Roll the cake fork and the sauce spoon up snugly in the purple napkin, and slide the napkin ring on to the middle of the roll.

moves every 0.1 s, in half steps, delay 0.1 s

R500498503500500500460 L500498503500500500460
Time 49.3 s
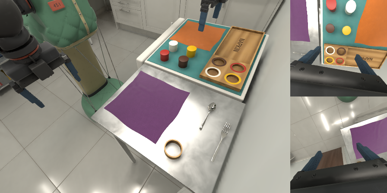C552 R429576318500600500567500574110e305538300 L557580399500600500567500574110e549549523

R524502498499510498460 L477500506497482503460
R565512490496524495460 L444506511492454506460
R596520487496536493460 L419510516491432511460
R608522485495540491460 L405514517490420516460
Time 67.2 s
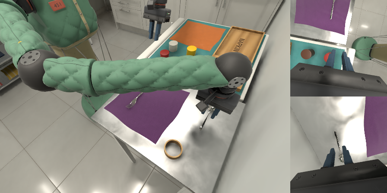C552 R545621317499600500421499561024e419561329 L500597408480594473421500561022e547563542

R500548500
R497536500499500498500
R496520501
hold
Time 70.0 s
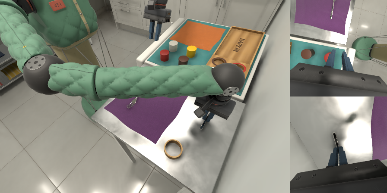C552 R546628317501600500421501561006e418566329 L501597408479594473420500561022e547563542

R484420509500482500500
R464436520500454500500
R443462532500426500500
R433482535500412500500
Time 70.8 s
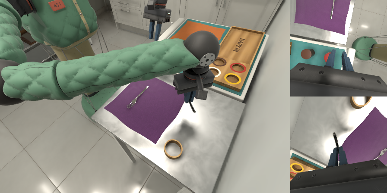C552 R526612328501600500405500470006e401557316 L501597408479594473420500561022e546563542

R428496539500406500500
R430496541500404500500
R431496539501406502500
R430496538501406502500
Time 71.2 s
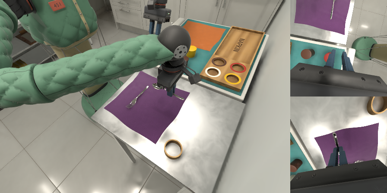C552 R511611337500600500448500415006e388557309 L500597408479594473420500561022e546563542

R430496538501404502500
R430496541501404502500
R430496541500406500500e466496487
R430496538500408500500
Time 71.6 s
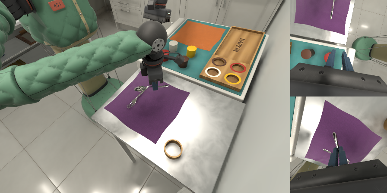C552 R497611346500600500518500402006e378557305 L501597408479594473420500561022e546563542

R432500537501408502500
R442522533501420502500
R455544524501440502500
R475562513501466502500
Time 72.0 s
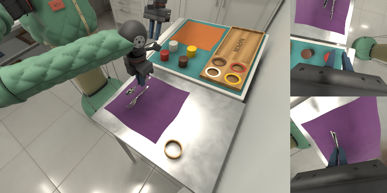C552 R482616354499600500576500435006e368558302 L500597408479594473420500561022e546563542

R490570506
R496560501500498500500
R497542500500500500508
R497518500
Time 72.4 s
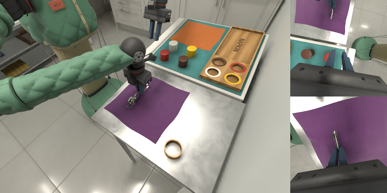C552 R481628354499600500580501439006e367564302 L501597408479594473420500561022e546563542

hold
hold
R497498500
hold
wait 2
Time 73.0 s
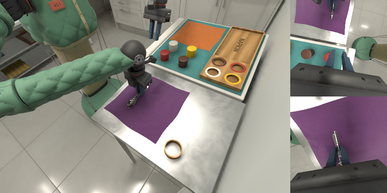C552 R481630354499600500579501439014e367565302 L501597408479594473420500561022e546563542

hold
R497468500 L484512484
R494440500502500499508 L470528468
R483428496505500496500e482468491 L459540454
R465434490508500494500e458480488 L455544449
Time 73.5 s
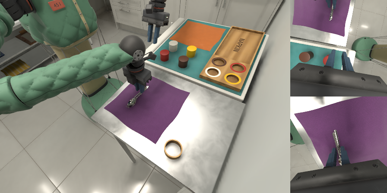C552 R481624354499600500579501439014e366562302 L498600404479594473421500561022e547565538

R437464477514500488500e411502481 L452546449
R409500469521500485500 L452546449
R398518466524500482500 L451548447
R401522466524500482500 L453546448
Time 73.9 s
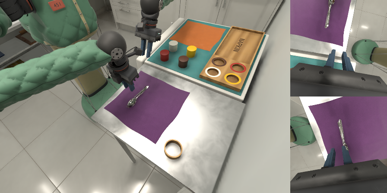C552 R469616350507599510579501439022e347561298 L488611393479594474421500561022e547572523

R416520471521500485500 L462540458
R431514477518500487500 L470532468498498501500e493522454
R463506490510500494500 L483516483
R487500500 L496504498
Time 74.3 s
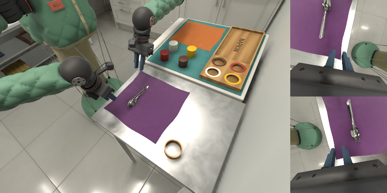C552 R450621343519595526580501439022e317566299 L479620383479594473420500560022e545578511

R501498504500500500500
hold
hold
hold
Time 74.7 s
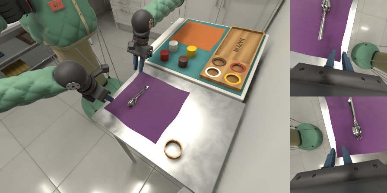C552 R449621343520594527579501439022e314566299 L479621383479594473420500560022e545578511

R500498503 L500494503
L501494504
hold
hold
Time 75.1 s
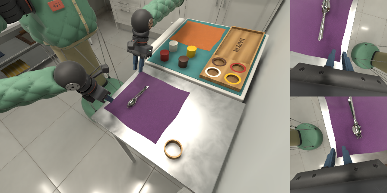C552 R448621343520594528579501439022e314566299 L479621383479594473420500560022e545578511

hold
hold
R503520503 L503522503499502498500
R505542506499498498500 L504546505
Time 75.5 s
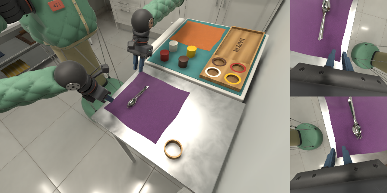C552 R449622343520594527579501439022e314566299 L479621383479594473420500560022e545578511

R505544506 L503548503
R501534504e511512501 L501538502
R500522503 L500522503
R500506503500500500491 L500506503500500500492
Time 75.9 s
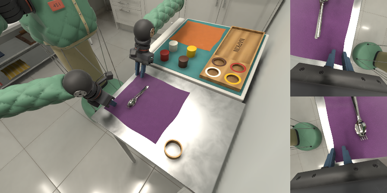C552 R449631343520594527580500440022e315570299 L480631383480594473421500561022e544583512

R503504500 L503506500
R507504496500500500490 L506506498500500500490
R510504497500502500494 L509506495500500500493
R510504497500502500494 L509504495500500500494
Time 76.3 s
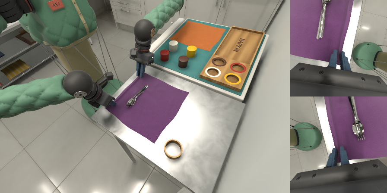C552 R450631342521594527580500440005e316570299 L480631382480594472421500561004e544583512

R507504496500500500500 L506504498
R504504499 L504504499500500500495
L503504500
hold
